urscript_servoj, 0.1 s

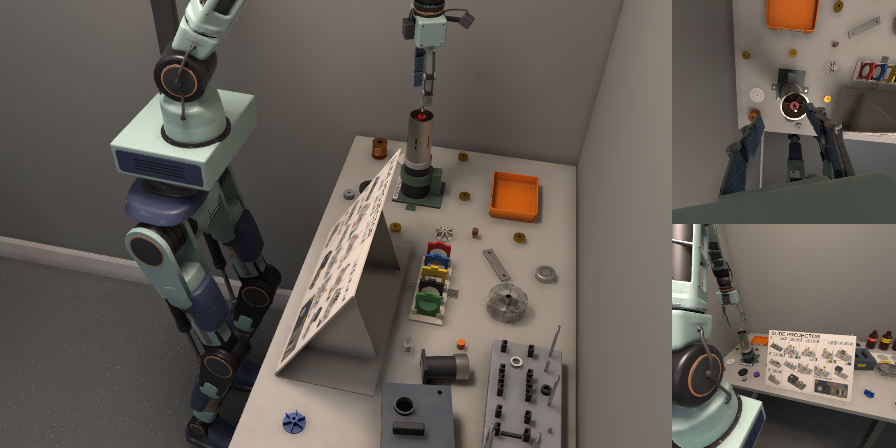R joints -11 28 26 95 -13 60 17, 468 258 286, 1 1 -100, 41 -91 -1, 73. Torso joints 427. Base. Camera 697 -1123 1109, -22 71 -66, 95 30 0
servoj([-0.1895, 0.4810, 0.4521, 1.6527, -0.2295, 1.0498, 0.2900])
rq_move(121)
set_torso([0.427])
set_base([0.000, 0.000, 0.0000])

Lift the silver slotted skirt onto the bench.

servoj([-0.1548, 0.5021, 0.4459, 1.6901, -0.2431, 0.9943, 0.2206])
